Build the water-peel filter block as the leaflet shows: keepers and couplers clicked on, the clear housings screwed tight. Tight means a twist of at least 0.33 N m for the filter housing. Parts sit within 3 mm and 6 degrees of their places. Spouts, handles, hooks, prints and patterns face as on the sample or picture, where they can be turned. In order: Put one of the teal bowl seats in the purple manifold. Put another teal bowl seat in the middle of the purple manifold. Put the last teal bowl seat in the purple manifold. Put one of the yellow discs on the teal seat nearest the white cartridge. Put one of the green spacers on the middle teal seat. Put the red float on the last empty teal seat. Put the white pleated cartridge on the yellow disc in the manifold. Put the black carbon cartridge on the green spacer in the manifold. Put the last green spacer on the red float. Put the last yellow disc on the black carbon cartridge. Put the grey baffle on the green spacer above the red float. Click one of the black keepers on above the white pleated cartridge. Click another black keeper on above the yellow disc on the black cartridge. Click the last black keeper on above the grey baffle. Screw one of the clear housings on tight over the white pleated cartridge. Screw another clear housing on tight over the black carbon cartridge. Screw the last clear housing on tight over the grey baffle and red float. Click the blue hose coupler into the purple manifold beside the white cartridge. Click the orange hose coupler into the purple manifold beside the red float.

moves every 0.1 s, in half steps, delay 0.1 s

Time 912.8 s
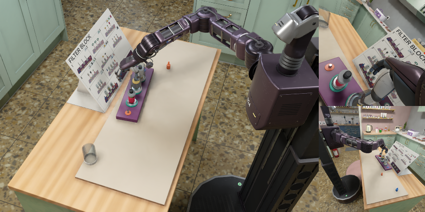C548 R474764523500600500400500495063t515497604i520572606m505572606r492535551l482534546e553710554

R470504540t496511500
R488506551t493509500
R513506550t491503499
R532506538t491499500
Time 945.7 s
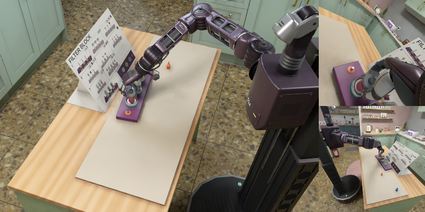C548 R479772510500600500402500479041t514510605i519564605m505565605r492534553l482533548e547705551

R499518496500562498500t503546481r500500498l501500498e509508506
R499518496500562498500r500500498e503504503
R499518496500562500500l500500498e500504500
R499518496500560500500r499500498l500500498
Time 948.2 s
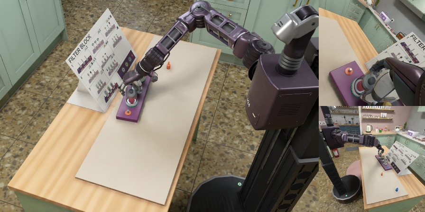C548 R479771510501600500401501483055t513506604i520573605m505573605r492533556l482532549e546701550

R497504497500456500500r500501500
R494502499500484502500
hold
hold
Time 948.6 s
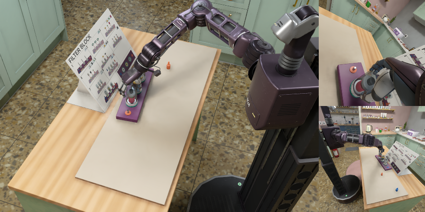C548 R479770510500600500409500458055t513505604i520573605m505573605r492534556l482532550e547700551

hold
R499504496
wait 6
R499510498t500513500i500487500m500488500
R499516498
R497520497t500512500i500489500m500489500
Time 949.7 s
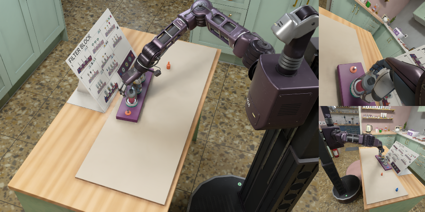C548 R479771510500600500409500458051t513507604i520570605m505571605r492534556l482532550e547701551

R499520498502504499500t501512499i499499500m500498499r500500499
R499520498501520496500t502530493i498491498m500491497r500500498l500501498
R499520498501540496500t505545483i498483495m500483493l501500498
R499520498500550498500t505545482i498482495m500482493r500500498l501500498
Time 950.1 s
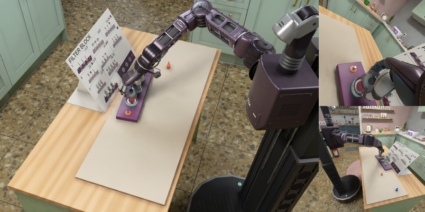C548 R479772510500600500407500464043t513510605i520565605m505566605r492535554l482533549e547701550

R499518498500548500500t504547480i498479494m500479493r500500498l501500498
R499518498500532500500r500500498
Rt504546481r500500498l500500498
Rt506546481r500500498l500500498
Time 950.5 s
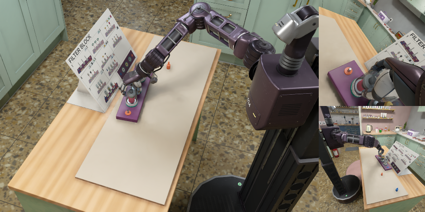C548 R479772510500600500400500494041t512511604i520564605m506565604r492536553l483533547e545703549

hold
R498518500500504498500t506545482i498481495m498480493r500500498l500501498
R498518500500518498500
R498518500500534500500t507544483m499480494r500500498
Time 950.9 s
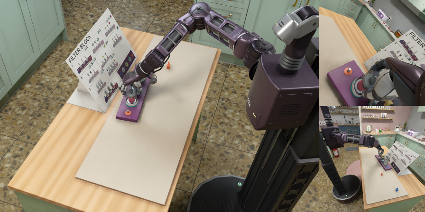C548 R479772510500600500400500497041t511511604i521564605m505566605r492537551l482533544e545703549

R498518500500540500500
R498518500500540498500
R498518500500526498500t510542484i496482496m499480494l500501499
hold
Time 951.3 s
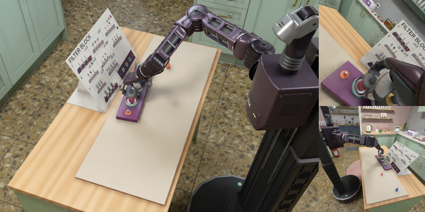C548 R479772510500600500402500522040t507512604i522563605m506566605r491538550l482534544e542704547

Rt513541485i496483496m498481494
hold
R498518500500506500500
R498518500500520500500e519498517
